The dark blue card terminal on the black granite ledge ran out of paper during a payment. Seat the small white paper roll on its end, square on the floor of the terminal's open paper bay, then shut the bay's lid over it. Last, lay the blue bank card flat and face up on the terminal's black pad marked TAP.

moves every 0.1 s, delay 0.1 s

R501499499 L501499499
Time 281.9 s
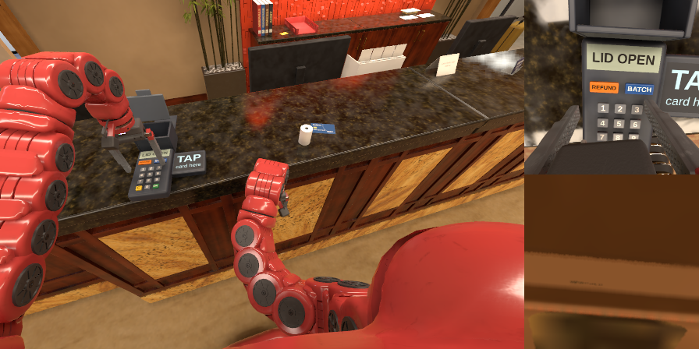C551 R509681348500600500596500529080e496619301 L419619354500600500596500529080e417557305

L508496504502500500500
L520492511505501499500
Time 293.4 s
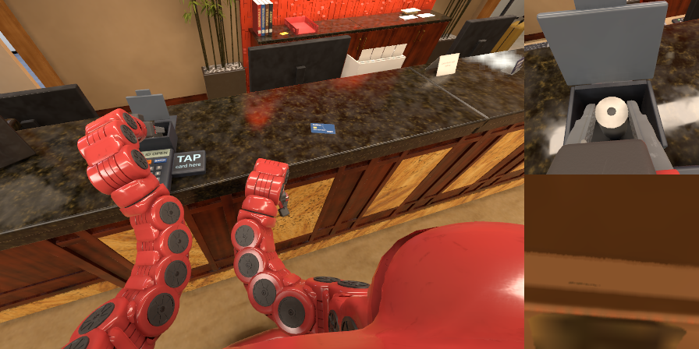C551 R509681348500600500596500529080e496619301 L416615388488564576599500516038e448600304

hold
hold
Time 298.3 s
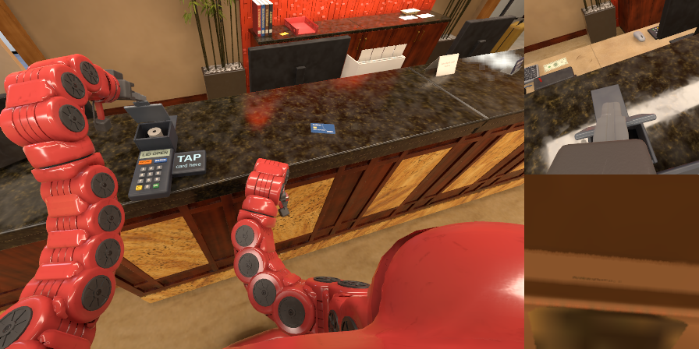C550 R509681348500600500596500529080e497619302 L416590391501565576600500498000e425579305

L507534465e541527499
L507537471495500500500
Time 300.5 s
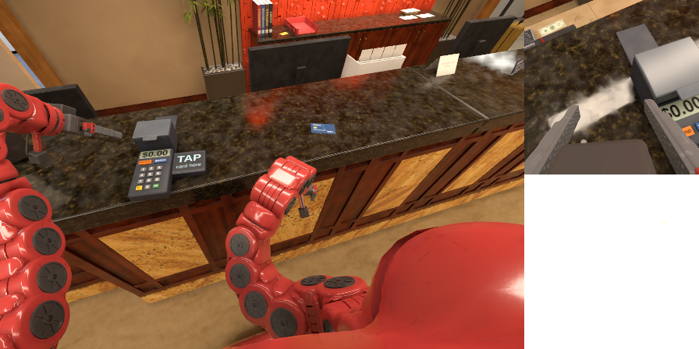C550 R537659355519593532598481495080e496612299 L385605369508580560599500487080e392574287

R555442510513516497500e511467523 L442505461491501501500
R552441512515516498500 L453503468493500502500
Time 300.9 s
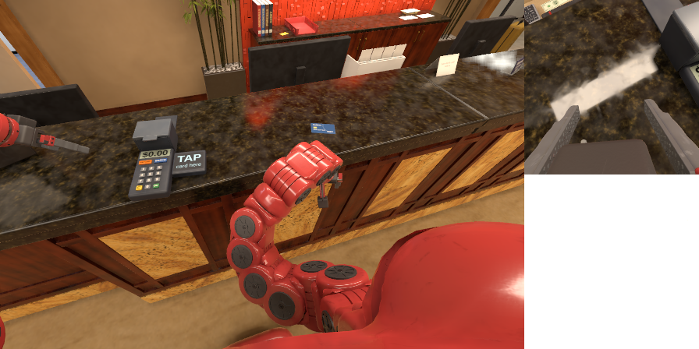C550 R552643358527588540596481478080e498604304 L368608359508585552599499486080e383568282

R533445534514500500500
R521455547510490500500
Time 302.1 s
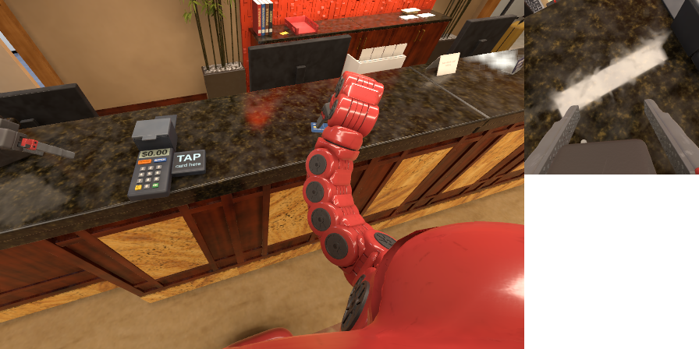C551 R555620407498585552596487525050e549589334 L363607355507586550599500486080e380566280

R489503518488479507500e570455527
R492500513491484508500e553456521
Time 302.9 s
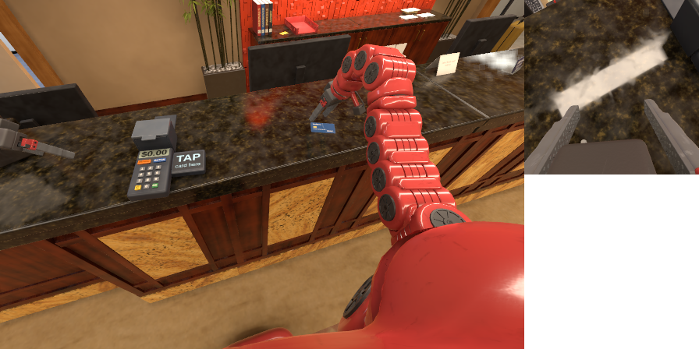C551 R551621414479591537587499550050e569573341 L363607355507586550599500486080e380566280

hold
R497506502500501500500
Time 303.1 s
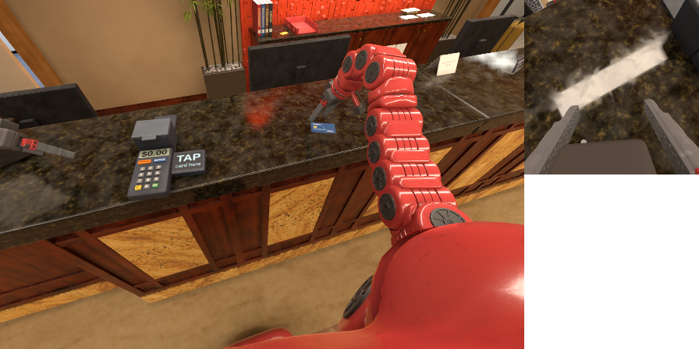C551 R551621414479591537587500550050e569573341 L363607355507586550599500486080e380566280

R494512504
R493516505
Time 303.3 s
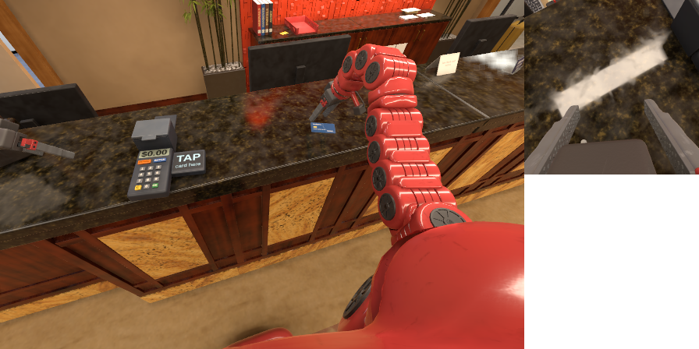C551 R551621414479591537587500550050e569573341 L363607355507586550599500486080e380566280

R495515504500501500500
R497513503
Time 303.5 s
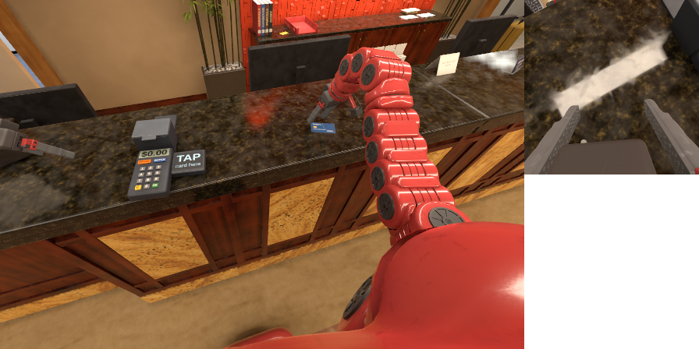C551 R549625416479591536587500549050e568575342 L363607355507586550599500486080e380566280

R500511500
R504508492498500498500
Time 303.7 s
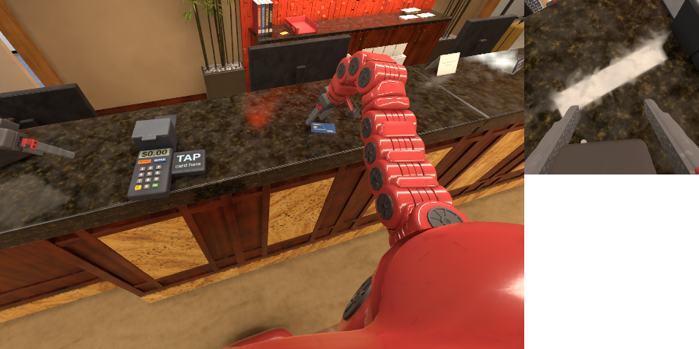C551 R549626416479591537587500549050e567575342 L363607355507586550599500486080e380566280

R509504483495500497500
R515503472491500495500e506484494
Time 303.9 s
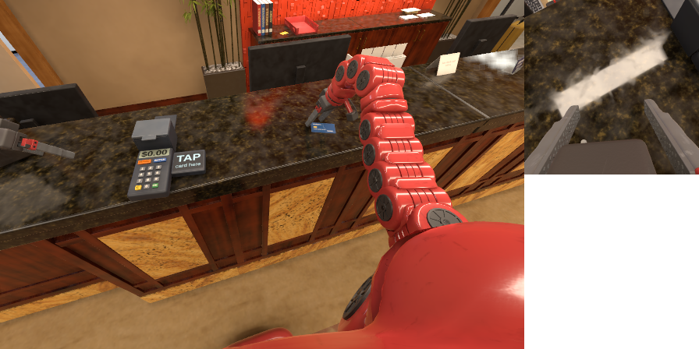C551 R549628416480591537587500549050e567576342 L363607355507586550599500486080e380566280

R520504465489500494500e509479492 Le500499502
R523504462488500493500e510479491 Le499495500
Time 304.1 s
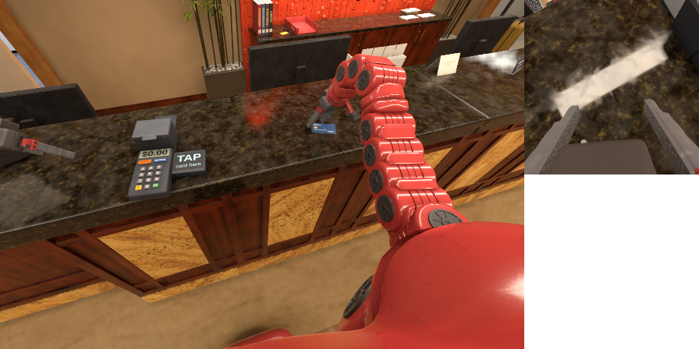C551 R550628413481592534587500549050e568576341 L363608355507586550599500486080e380566280

R521502465489500494516 L502498498
R515495476492499496500
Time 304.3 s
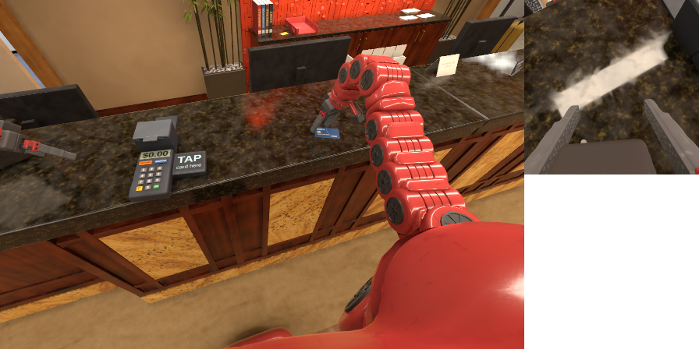C550 R554629408485595528588500548050e570573340 L363609355507586550599500486080e380567280

R509487487495497497500
R505485494498491498500
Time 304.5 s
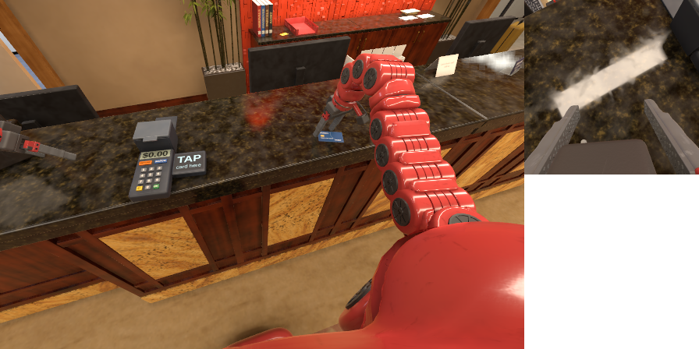C550 R556629403487597523587500549066e571571339 L363609356507587550599500486080e380566280

R504486496501485498500
R504492495502480498500
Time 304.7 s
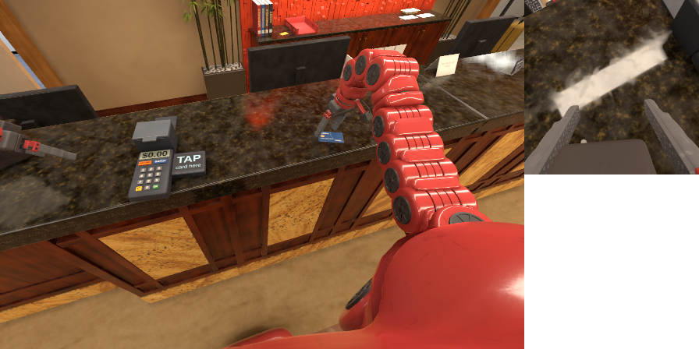C551 R557627402488597522586500551066e571569338 L363609356507587550599500486080e380566280

R505495495503478499500
R506497495503476498500
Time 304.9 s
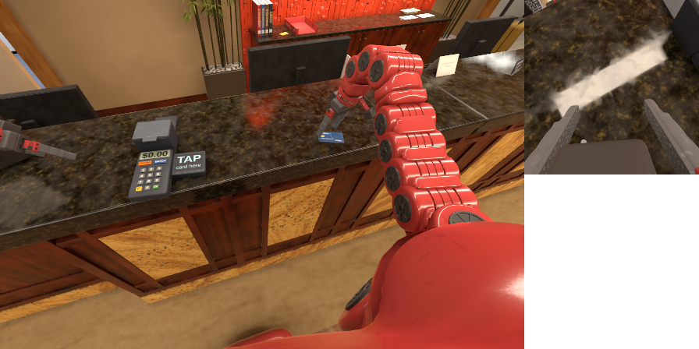C551 R558625402486597521579498561066e573569339 L363609356507586550599500486080e380566280

R507498496503476498500 L501499499
R507498495503475497500
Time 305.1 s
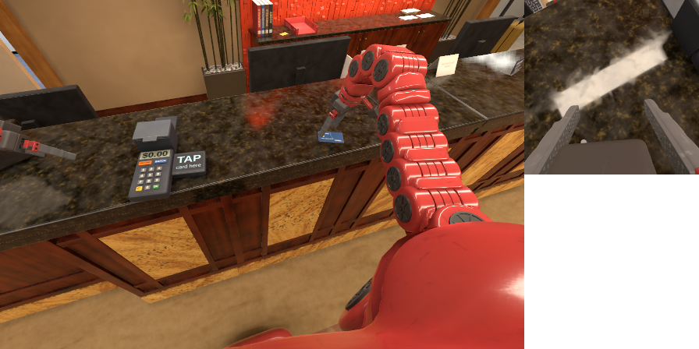C550 R559625401484596521570496571066e574569338 L363609356507586550599500486080e380566280

R507498495502475497500
R508497494501475496500
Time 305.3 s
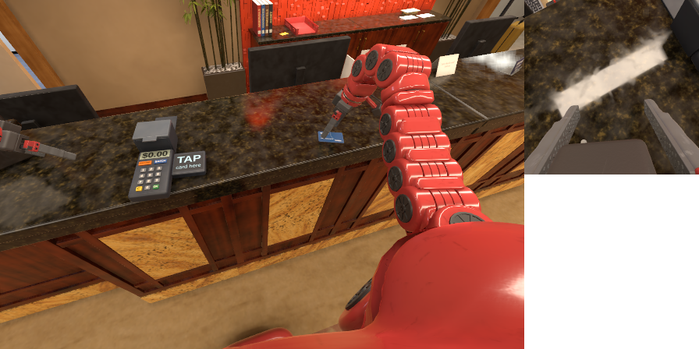C551 R559625401483596520563495578066e574569338 L363609356507586550599500486080e380566280

R508497494499476496500
R508497493497476495500
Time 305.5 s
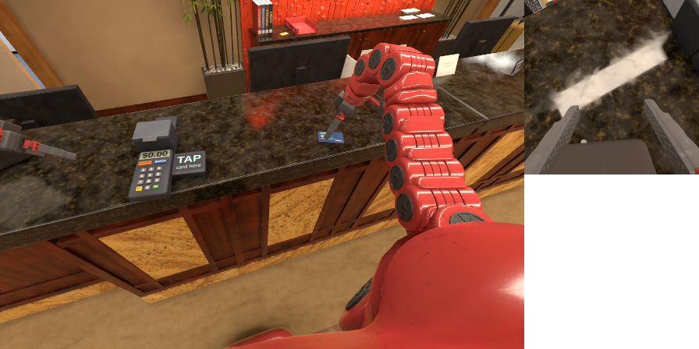C551 R561625400482597519552493585066e576568339 L363609356507586550599500486080e380566280

R508496492495476495500
R508494492494477495500
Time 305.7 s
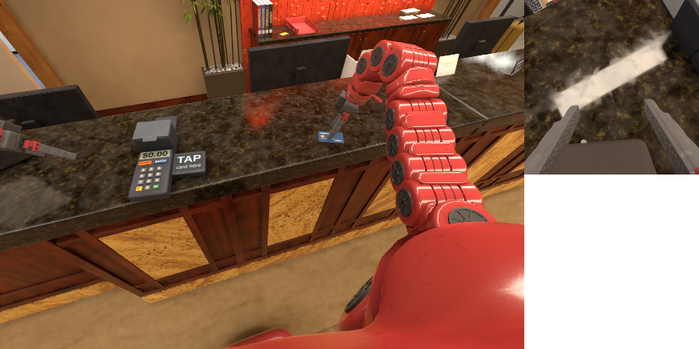C550 R562625399482597515540493591066e576566340 L363609356507586550599500486080e380567280

R507492491494479495500
R505492491494483496500
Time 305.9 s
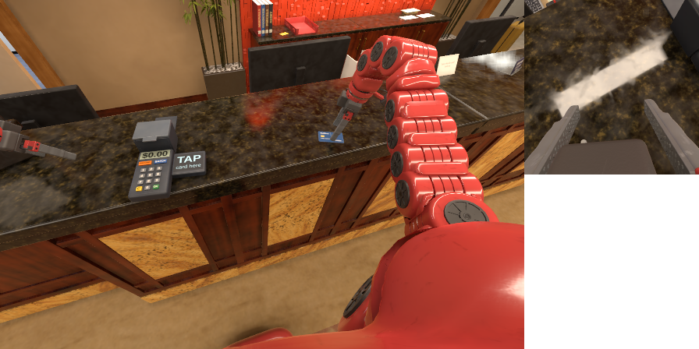C551 R564624398484598509525496597066e574560343 L363609356507586550599500486080e380567280

R503494492495487497500
R502495494
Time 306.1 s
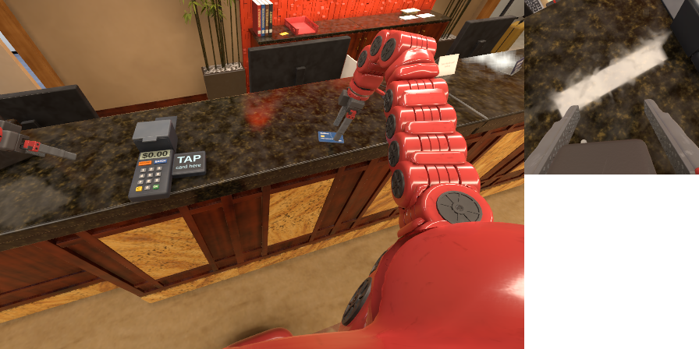C551 R564623397485599504515498599066e572557345 L363609356507586550599500486080e380567280

hold
hold
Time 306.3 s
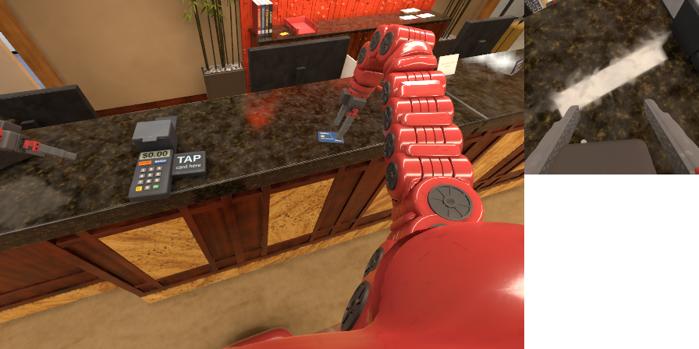C551 R565622397486599502511500599066e572556346 L363609355507586550599500486080e380567280

hold
hold
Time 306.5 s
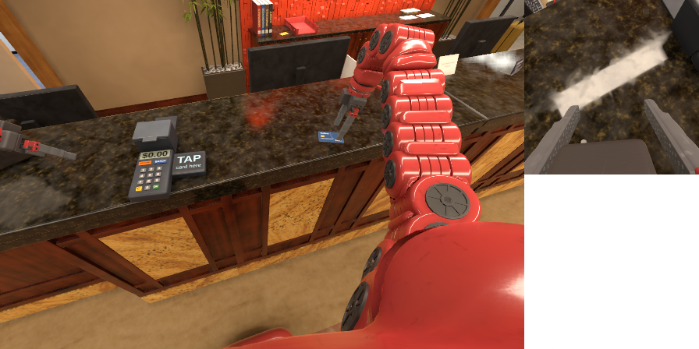C551 R565622396486599501511500599066e571556346 L363609355507586550599500486080e380567280

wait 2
R500499497
R500499496
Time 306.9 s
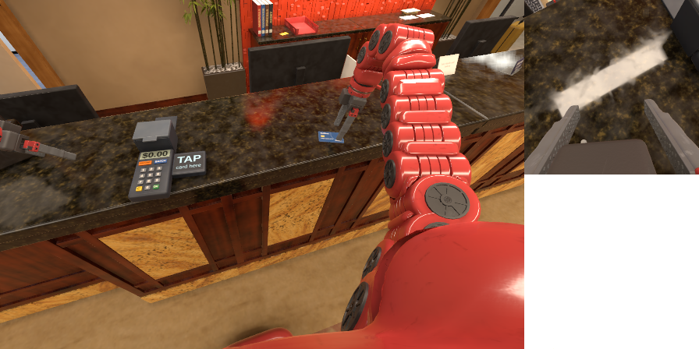C551 R565622396486599501511500599066e571556346 L363609355507586550599500486080e380567280

hold
R500499496
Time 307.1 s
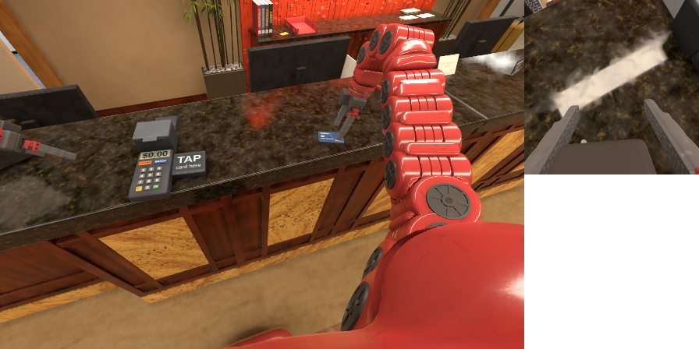C551 R565622396486599501511500599066e571556345 L363609356507586550599500486080e380567280

hold
hold
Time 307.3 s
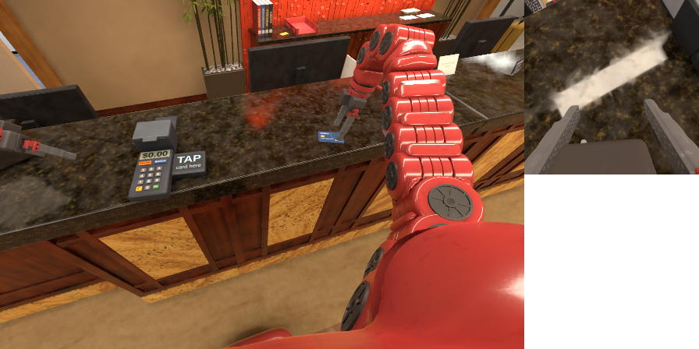C551 R565622396486599501511500599066e572556345 L363609356507586550599500486080e380567280

hold
R495505501500500496496e487507506
R490511504500500493500e478512509
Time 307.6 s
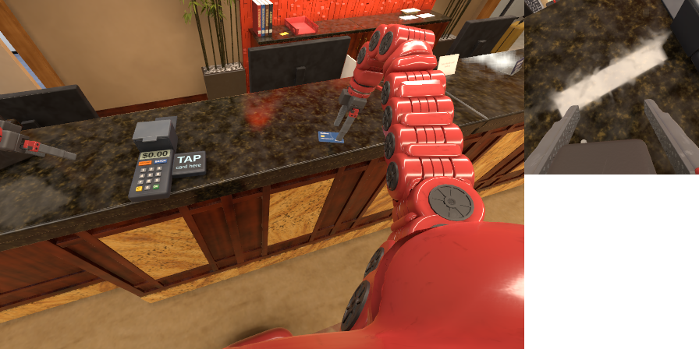C551 R565622396486599501511500599066e571556345 L363609356507586550599500486080e380567280

R488515505499500491500e472514511
R489515505500500492500e476508508
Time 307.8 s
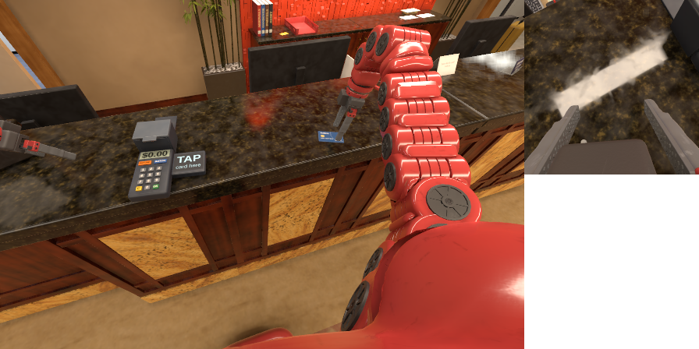C550 R563624397490600501511500599062e567558347 L363608356507586550599500486080e380566280

R493514503500500494500e482505506
R497513501
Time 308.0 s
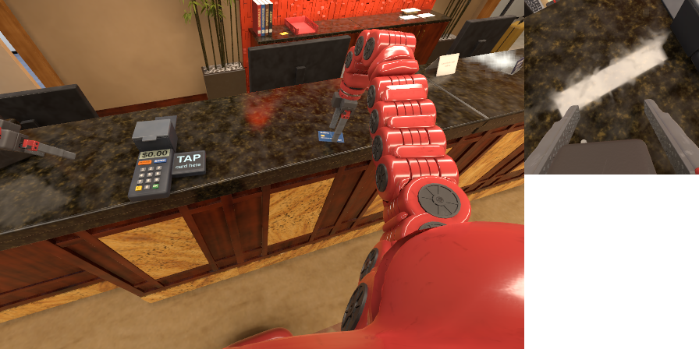C551 R562626397494600500511500599062e566559347 L363608356507586550599500486080e380566280

R499509499
hold
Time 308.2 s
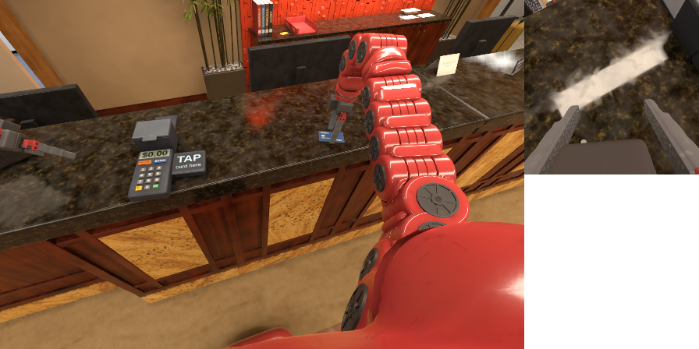C551 R561628398496600500511500599062e564560348 L363608355507586550599500486080e380566280

hold
hold
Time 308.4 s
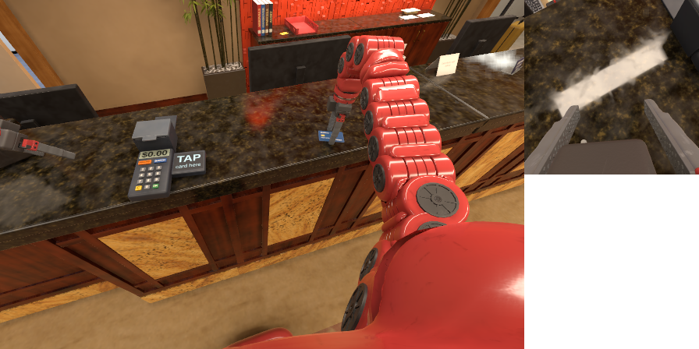C550 R561629398497600501511500599062e564560348 L363608355507586550599500486080e380566280

hold
R500500498500500500497
hold
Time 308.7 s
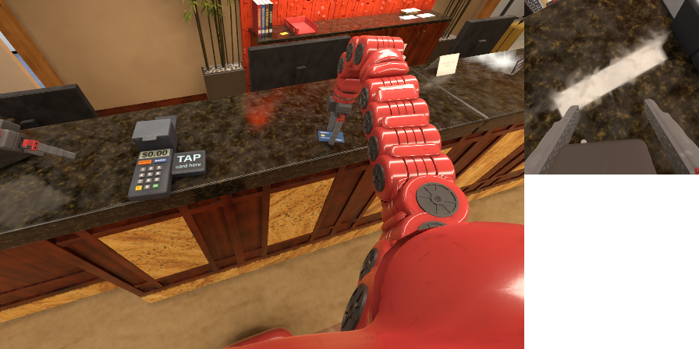C551 R561629398497600500511500599062e563560348 L363608356507586550599500486080e380566280

hold
R500499499500500500497
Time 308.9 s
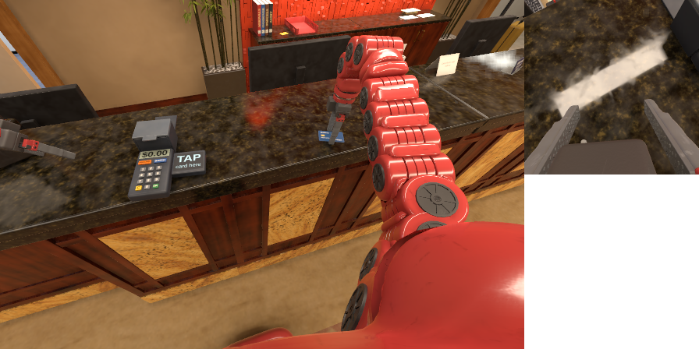C550 R561629398497600500511500599059e563560348 L363608356507586550599500486080e380566280

hold
R500499499500500500497
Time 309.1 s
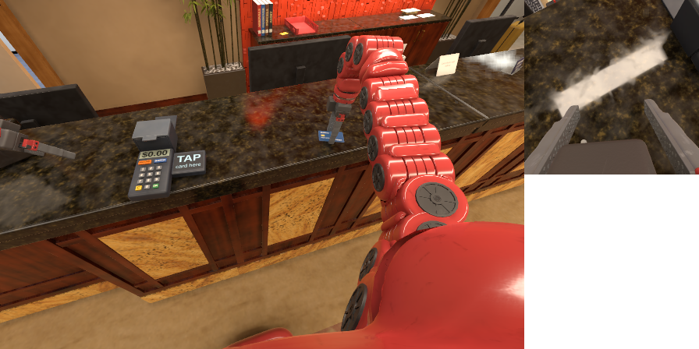C550 R561629398497600500511500599056e563560348 L363608356507586550599500486080e380566280

hold
R501499497500500500497
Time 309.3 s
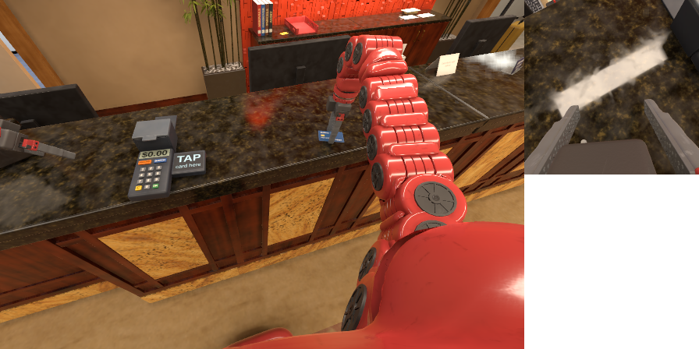C551 R560629398497600500511500599054e563560348 L363608356507586550599500486080e380566280

hold
hold
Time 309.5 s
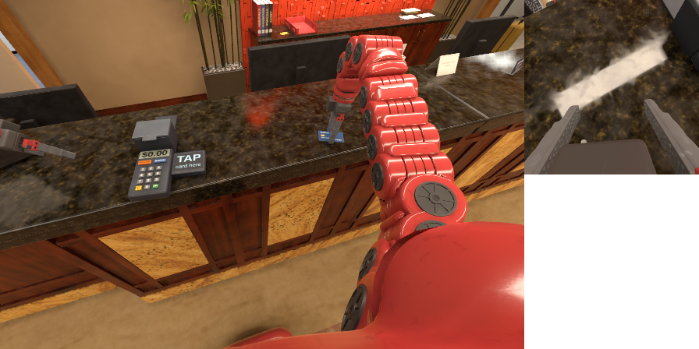C551 R561629398497600500511500599054e563560348 L363608355507586550599500486080e380566280

R500500498500500500496
R500500498501500500509
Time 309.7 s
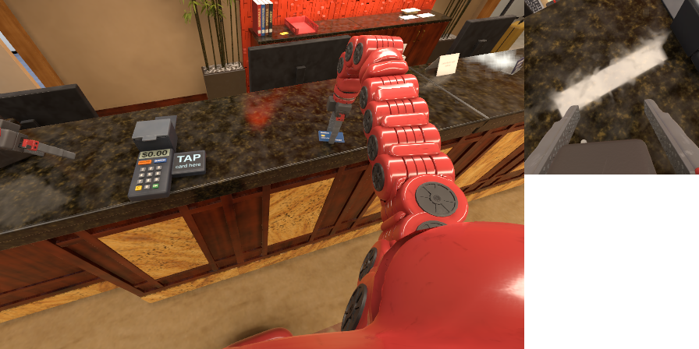C551 R561629398497600500511500599053e563560348 L363608355507586550599500486080e380566280

hold
R501499498
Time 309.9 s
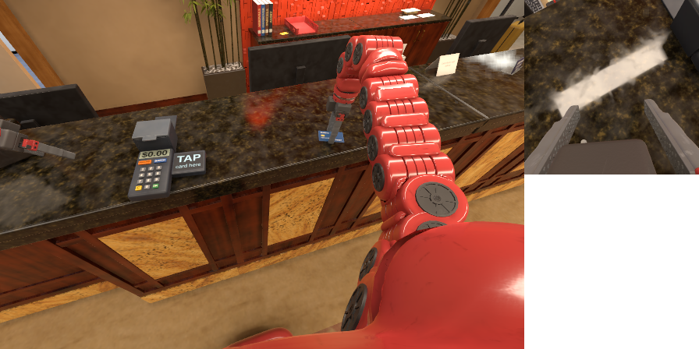C551 R561629398497600501511500599053e563560348 L363608356507586550599500486080e380566280

R500496498500500501500
R501491498
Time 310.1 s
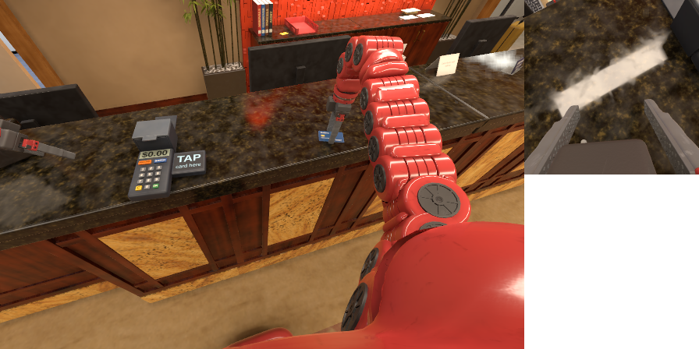C551 R561629398497600501511500599053e563560348 L363608356507586550599500486080e380566280

R500485498
R500484498
